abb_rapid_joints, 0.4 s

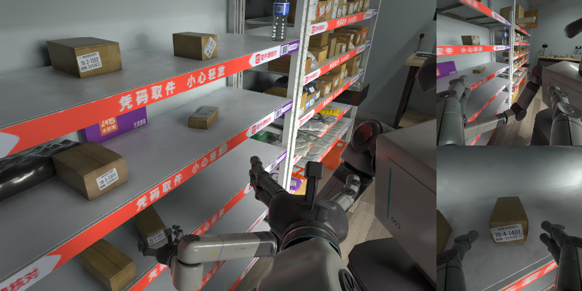R joints 41 -6 -9 77 108 82 -17, 734 -333 44, 38 -89 -27, -92 -39 0, 105, tips 0 -62 146, 12 61 147, -12 61 147. L joints 65 22 -17 100 -56 86 -130, 456 58 519, -34 -94 -7, -94 34 -3, 126, tips 0 75 145, 12 -74 147, -12 -74 147. Torso joints 169. Camera 638 420 774, -12 -88 -46, -99 14 -1
T_ROB_R: MoveAbsJ [40.5,-5.8,-9.4,76.5,107.7,82.5,-17.4], vmax, fine, tool0;
T_ROB_R: g_MoveTo 105.3;
T_ROB_R: Set_thumb [0.0,-61.7,145.7];
T_ROB_R: Set_index [11.5,61.0,146.7];
T_ROB_R: Set_middle [-11.5,60.6,147.0];
T_ROB_L: MoveAbsJ [65.4,21.6,-16.9,100.1,-56.4,85.8,-129.7], vmax, fine, tool0;
T_ROB_L: g_MoveTo 126.1;
T_ROB_L: Set_thumb [0.0,75.2,145.4];
T_ROB_L: Set_index [11.5,-74.1,146.5];
T_ROB_L: Set_middle [-11.5,-74.1,146.5];
Set_torso [169.4];

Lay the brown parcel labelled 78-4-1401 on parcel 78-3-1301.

T_ROB_R: MoveAbsJ [42.4,-4.0,-6.2,73.9,110.2,79.3,-17.6], vmax, fine, tool0;
T_ROB_R: g_MoveTo 85.9;
T_ROB_R: Set_thumb [0.0,-55.3,147.3];
T_ROB_R: Set_index [11.5,51.3,147.4];
T_ROB_R: Set_middle [-11.5,52.4,147.5];
